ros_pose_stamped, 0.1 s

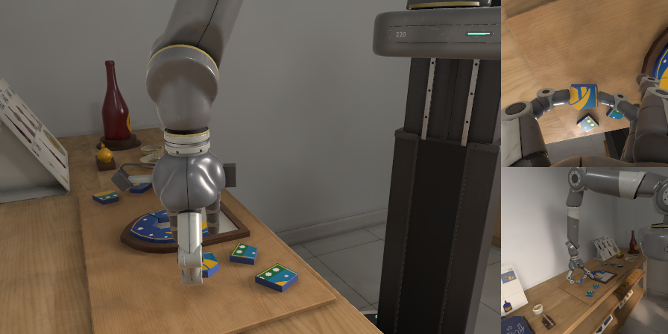R 571 -143 64, -1 -2 -100, -67 -75 3, 43, tips 0 -36 158, 30 98 175, 0 31 160, -30 106 171. Camera 904 282 387, -70 -64 -31, -68 74 -1
pose: {position: {x: 0.5711, y: -0.1430, z: 0.0641}, orientation: {x: 0.934, y: -0.356, z: -0.002, w: 0.014}}
gripper: {position: 0.0428}
thumb: {thumb_x: 0.0000, thumb_y: -0.0355, thumb_z: 0.1578}
index: {index_x: 0.0303, index_y: 0.0983, index_z: 0.1750}
middle: {middle_x: 0.0000, middle_y: 0.0306, middle_z: 0.1602}
ring: {ring_x: -0.0303, ring_y: 0.1055, ring_z: 0.1713}

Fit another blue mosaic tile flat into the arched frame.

pose: {position: {x: 0.5394, y: -0.1883, z: 0.0650}, orientation: {x: 0.941, y: -0.340, z: -0.005, w: 0.012}}
gripper: {position: 0.0281}
thumb: {thumb_x: 0.0000, thumb_y: -0.0304, thumb_z: 0.1554}
index: {index_x: 0.0303, index_y: 0.0953, index_z: 0.1760}
middle: {middle_x: 0.0000, middle_y: 0.0217, middle_z: 0.1571}
ring: {ring_x: -0.0303, ring_y: 0.1005, ring_z: 0.1743}
